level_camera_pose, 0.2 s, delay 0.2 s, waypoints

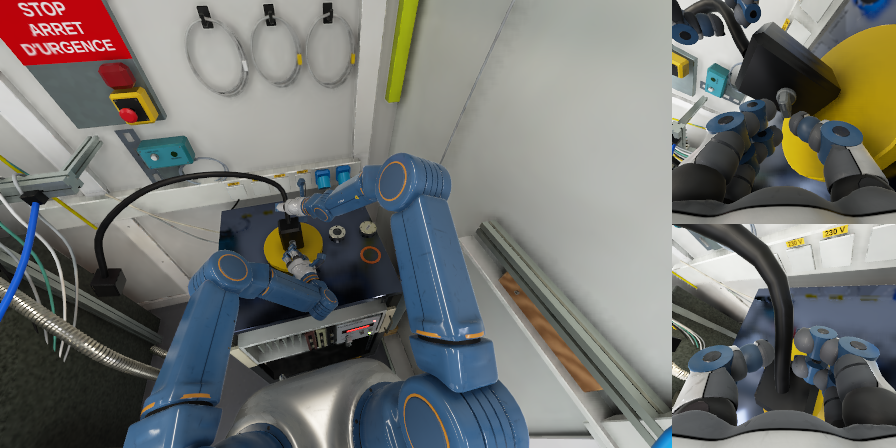R -165 600 604, -66 54 53, 75 44 49, 16, tips 0 -20 108, 15 18 109, -16 19 109. L -145 708 481, -49 8 87, 54 81 23, 8, tips 0 16 115, 15 -17 120, -16 -12 118. Camera 787, 0 75 66, 100 0 0
R459650401434554553575544549016t500500500i500500500m500500500 L464677370451508587554581523008t500500500i500500500m500500500

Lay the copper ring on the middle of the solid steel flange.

R474645394439562550579542544051t500480503i500520503m500520503 L469674363460519590568572515043t500520500i500482498m501479500
